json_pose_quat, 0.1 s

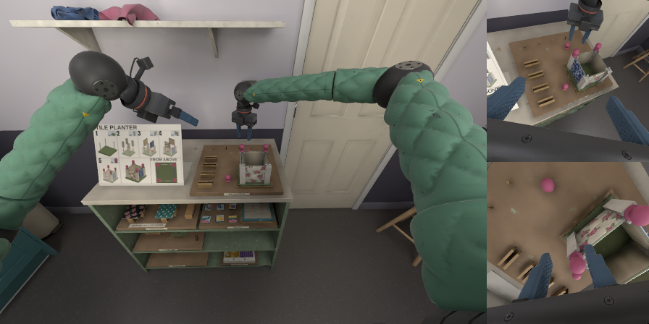R 886 -166 205, 0 0 -100, -64 -76 0, 44. L 677 77 411, 53 -53 -66, -69 -72 2, 110. Base. Camera 151 -16 623, 78 -15 -61, -19 -98 0
{"right": {"position": [0.886, -0.166, 0.205], "rotation": [0.001, 0.939, -0.343, -0.001], "gripper": 0.044}, "left": {"position": [0.677, 0.077, 0.411], "rotation": [0.162, 0.848, -0.336, 0.377], "gripper": 0.110}, "base": [0.000, 0.000, 0.000]}

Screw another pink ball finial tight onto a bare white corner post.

{"right": {"position": [0.896, -0.171, 0.195], "rotation": [0.001, 0.963, -0.268, -0.002]}, "left": {"position": [0.676, 0.077, 0.411]}}
